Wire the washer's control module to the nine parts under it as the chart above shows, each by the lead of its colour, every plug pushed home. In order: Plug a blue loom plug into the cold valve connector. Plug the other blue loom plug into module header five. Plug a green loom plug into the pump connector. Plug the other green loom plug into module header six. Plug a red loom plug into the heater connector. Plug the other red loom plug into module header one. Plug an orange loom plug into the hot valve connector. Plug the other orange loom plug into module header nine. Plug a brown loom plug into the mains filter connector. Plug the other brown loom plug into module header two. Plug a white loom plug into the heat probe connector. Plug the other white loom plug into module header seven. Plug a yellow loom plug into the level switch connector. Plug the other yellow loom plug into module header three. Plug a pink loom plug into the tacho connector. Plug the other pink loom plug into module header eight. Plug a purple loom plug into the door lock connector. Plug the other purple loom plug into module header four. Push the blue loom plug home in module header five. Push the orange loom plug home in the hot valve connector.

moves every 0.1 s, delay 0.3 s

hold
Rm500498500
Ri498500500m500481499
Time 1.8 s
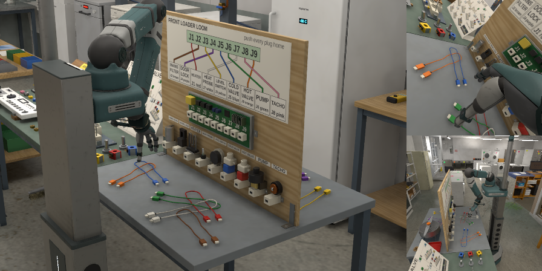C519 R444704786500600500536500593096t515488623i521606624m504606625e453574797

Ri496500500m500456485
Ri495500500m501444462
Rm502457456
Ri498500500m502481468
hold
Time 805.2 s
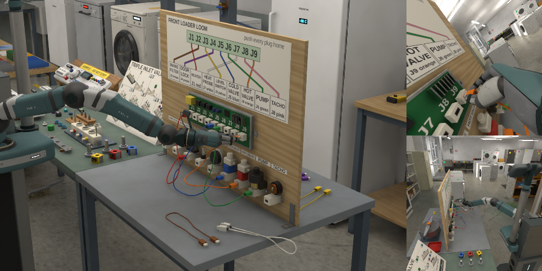C519 R525683768587515547548494412004t516534624i515561625m507545562e385646781

hold
hold
hold
hold
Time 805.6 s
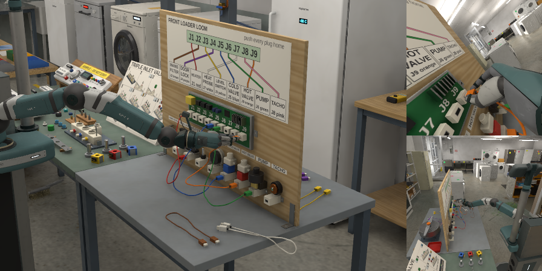C519 R525683768588512547548494412004t516534624i515561625m507545562e385647781

R501501501502500496500
R501502501505500493500
R502502501506500491500
R502501501506500491500
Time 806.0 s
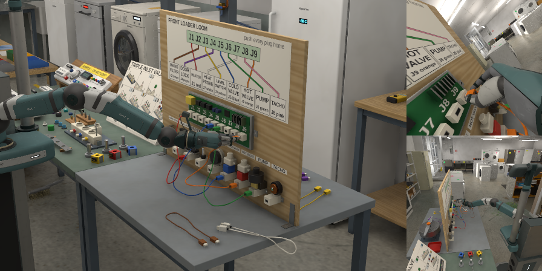C519 R525683768588512547548494412004t516534624i515561625m507545562e385647781

hold
hold
R501498501500500499500
hold
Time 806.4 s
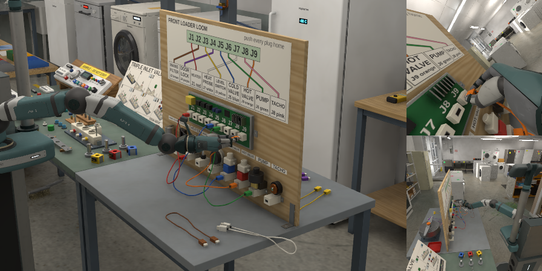C519 R525683768588498547547495412004t515534624i515561625m507545562e386652781

hold
hold
hold
hold
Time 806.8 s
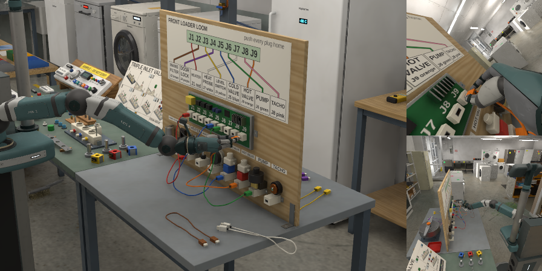C519 R525683768588497547547496412004t515534624i515561625m507545562e386652781

R501498501501500500500t501518493i503481493
R501498501502500500500t502520492i504480492
R501497500503500501500i504479492
R501497500503500502500
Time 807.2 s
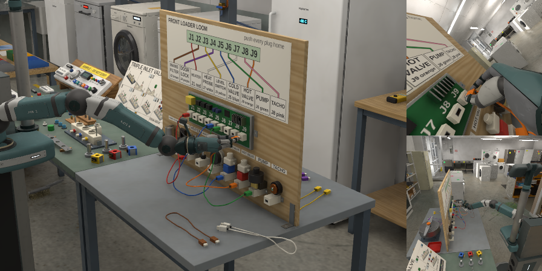C519 R525683768588497547547496412004t515534624i515561625m507545562e386652781

R501497501
hold
R502498502
hold
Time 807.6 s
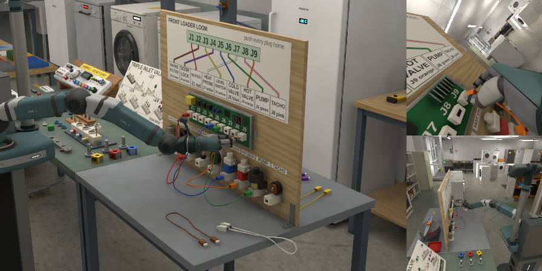C519 R525683768588497547547499412004t515534624i517561625m507545562e386651781

hold
R501499501
R500499500t503517494i502481493
R499499499t503516495i501482494
